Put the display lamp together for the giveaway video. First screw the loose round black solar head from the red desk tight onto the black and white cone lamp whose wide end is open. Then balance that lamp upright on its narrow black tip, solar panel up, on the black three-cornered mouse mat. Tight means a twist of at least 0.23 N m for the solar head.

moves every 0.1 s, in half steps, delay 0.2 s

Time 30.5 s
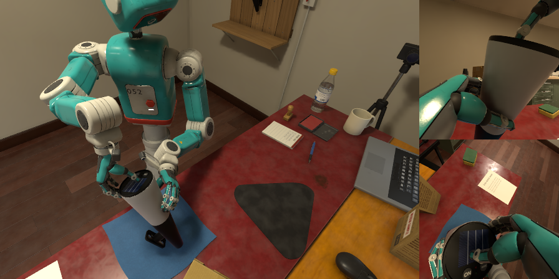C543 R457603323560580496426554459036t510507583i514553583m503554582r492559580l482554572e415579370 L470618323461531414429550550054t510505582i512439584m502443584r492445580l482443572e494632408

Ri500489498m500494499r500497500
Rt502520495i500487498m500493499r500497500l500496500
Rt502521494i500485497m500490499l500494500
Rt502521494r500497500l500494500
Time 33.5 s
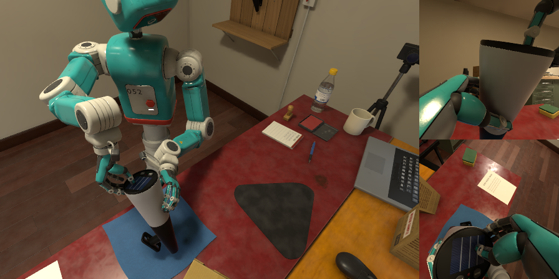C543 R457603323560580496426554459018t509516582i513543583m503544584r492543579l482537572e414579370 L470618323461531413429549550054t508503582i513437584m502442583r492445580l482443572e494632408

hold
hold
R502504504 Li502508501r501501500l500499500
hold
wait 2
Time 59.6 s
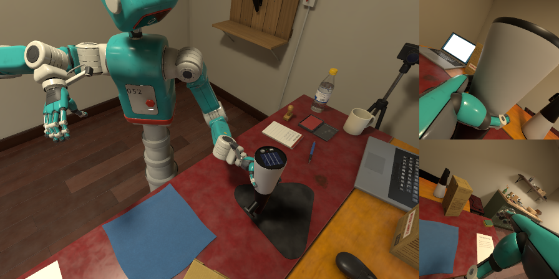C543 R422582347538590478504475403063t510475570i514587570m503588571r491588568l480583555e363570398 L546621341524509403403505477052t509497582i514432580m503439583r492437580l481437571e509629421

R486496502499504498500 L514500503
Li499500500r500502500l503504501
hold
hold
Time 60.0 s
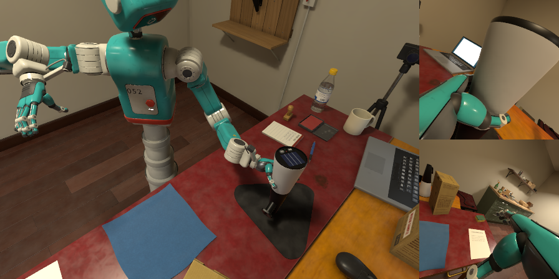C543 R417581347539589476498475403063t510475570i514587570m503588571r491588568l480583555e361571402 L551622341529509405404504471052t510497582i514432580m503439583r492437581l481438571e510628419

hold
R501500502
R503500501
hold
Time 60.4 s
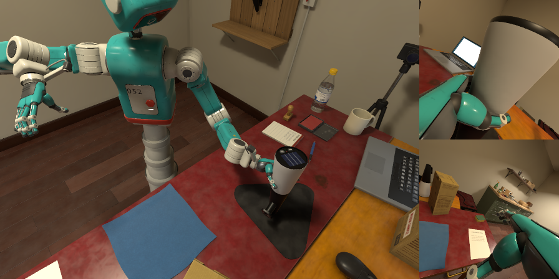C543 R417581347539589476498475403063t510475570i514587570m503588571r491588568l480583555e361571402 L551622341529509405404504471052t511497582i513432580m503439583r492438581l481438571e510628419

hold
R499498503
Lt496482499i501501501l504503501
L501504502503500501500
L502514499510500502500
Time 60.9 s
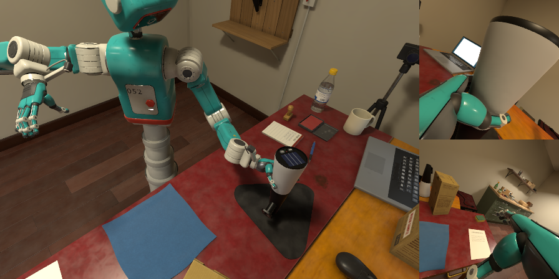C543 R417581347539589476498475403063t510475570i514587570m503588571r491588568l480583555e361571401 L551622341529510405404504471052t510497582i513432581m503439583r492438581l482438571e510628419

L502518499512500502500
L501514502
L499510503
L499508503t498482499m500510499l502504501
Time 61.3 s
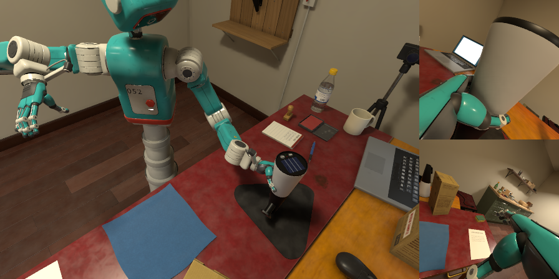C543 R417581347539589476498475403063t510475570i514587570m503588571r491588568l480583555e361571401 L551625341529515406404505471052t509497582i514432581m503439583r492438581l482437571e510628419

L499506503
hold
hold
L502498504499500503500
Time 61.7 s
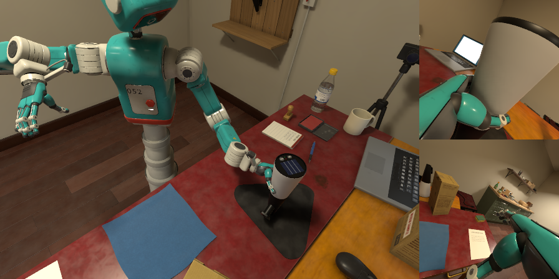C543 R417581347539589476498475403063t510475570i514587570m503588571r491588568l480583555e361571401 L551627341529515406404505471052t510498582i514432581m503439583r492438581l482437571e510629419

L504498505497500503500
L504498505497500503500
hold
hold
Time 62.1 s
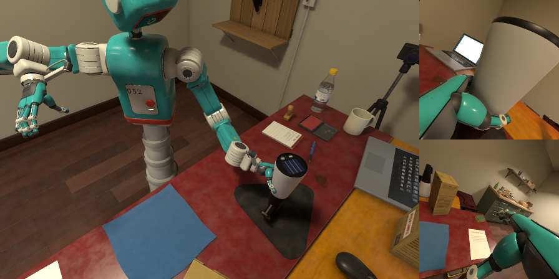C543 R417581347539589476498475403063t510475570i514587570m503588571r491588568l480583555e361571401 L552627341529515405404503471052t510498582i514432581m503439583r492438581l482438571e510629419

hold
Lt499491500i500501500m500505499l501502501
Lt500501500i500501500m500501500r500501500l500499500
Lt500502500i500498500m500498500r500498500l500498499
Lt500504500i500495500m500496500r500496500l501497498
Lt500509499i500491498m500489499r500489498l500492496
Lt500518494i500482488m500482493r500478490l498483487
Lt499524483i500482486m500478488r500481490l498481483
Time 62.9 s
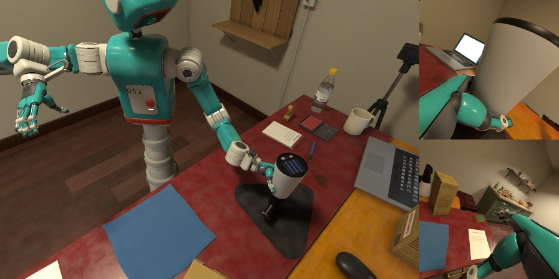C543 R417581347539589476498475403063t510475570i514587570m503588571r491588568l480583555e361571401 L552627341529514405404503471064t510507581i514424579m502431583r492430580l482433568e510628419

Lt498516488i500489490l498487487
Lt499507493i500496496r500494495l499494493
Lt501501499i500500499
Li500500499
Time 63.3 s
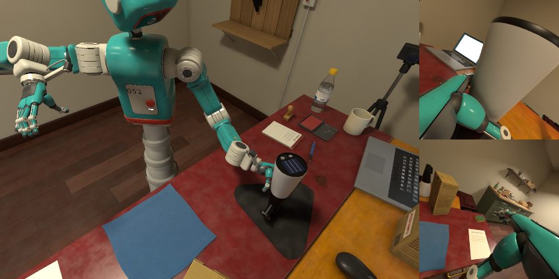C543 R417581347539589476498475403063t510475570i514587570m503588571r491588568l480583555e361571401 L552627341529514405404503471064t509525570i514412571m502412571r492413570l480417555e510628419

Li500499498
hold
hold
hold
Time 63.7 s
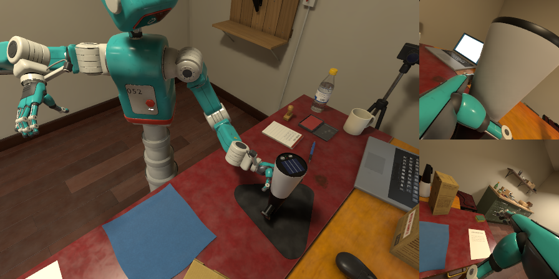C543 R417581347539589476498475403063t510475570i514587570m503588571r491588568l480583555e361571401 L552627341529514405404503471064t510525570i513413572m502412571r492412569l479417554e510628419

hold
hold
hold
hold
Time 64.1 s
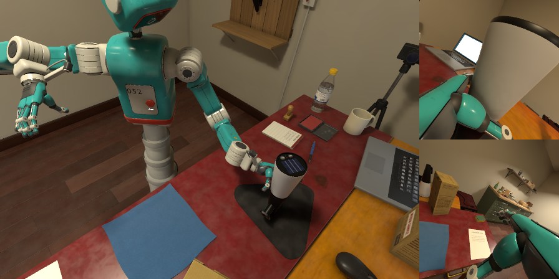C543 R417581347539589476498475403063t510475570i514587570m503588571r491588568l480583555e361571401 L552627341529514405404503471064t510525570i513412571m502412571r492412569l479417554e510628419

hold
hold
hold
hold
Li500499498
hold
hold
Li501499498
Li501499498
Li500498498
hold
Li500498497
hold
hold
hold
hold
Li500499498
Li500499498
Li500499498
Li500498497
Li500498497
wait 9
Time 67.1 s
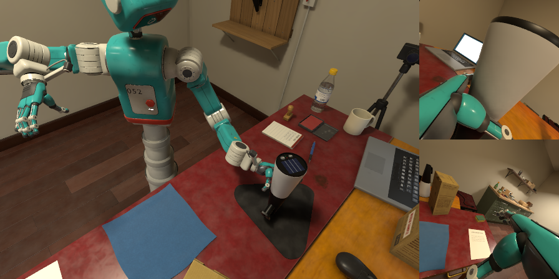C543 R417581347539589476498475403063t510475570i514587570m503588571r491588568l480583555e361571401 L552627341529514405404503471064t510525570i513412571m502412571r492412569l479417554e510628419

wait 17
L496498515
L491494530
L483490553
L477488573
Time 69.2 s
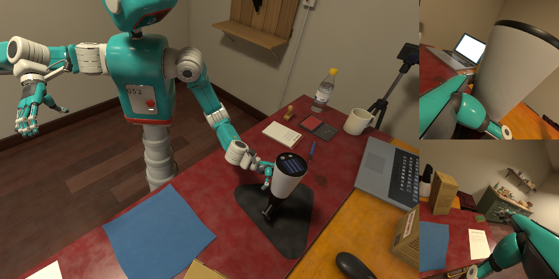C543 R417581347539589476498475403063t510475570i514587570m503588571r491588568l480583555e361571401 L551626344529515405404503471064t510525570i513411571m502412571r492412568l479417554e509629422

L474486587510500502500
L475484589520498507500
L479486572530498509500e514468564
L484488548533500510500
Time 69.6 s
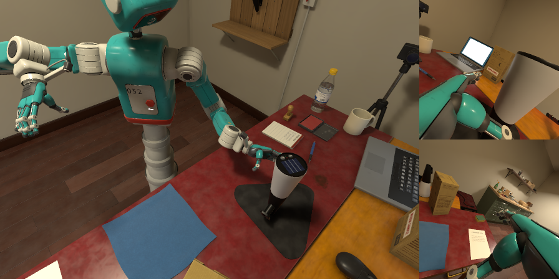C543 R417581347539589476498475403063t510475570i514587570m503588571r491588568l480583555e361571401 L545623363529525408404502471064t510525570i513411571m502412571r492412568l479417554e507627439

L492494523522500506500
L497498508
hold
hold
